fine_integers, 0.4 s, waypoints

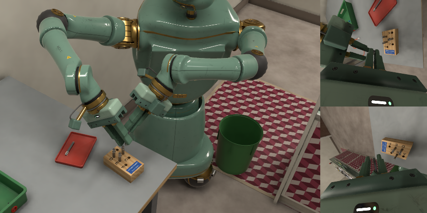R 668 -244 147, 27 54 -80, -41 -69 -60, 20. L 629 -225 163, 31 -60 -74, -21 71 -67, 5. Camera 1411 -258 934, -74 11 -66, 9 99 6
66757,-24377,14746,-24243,6398,-1676,1985,62911,-22498,16259,-4528,27013,-10204,489

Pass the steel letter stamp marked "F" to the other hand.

66795,-25721,16194,-24594,5661,-1998,3085,61908,-21692,17134,-5604,26942,-10492,42
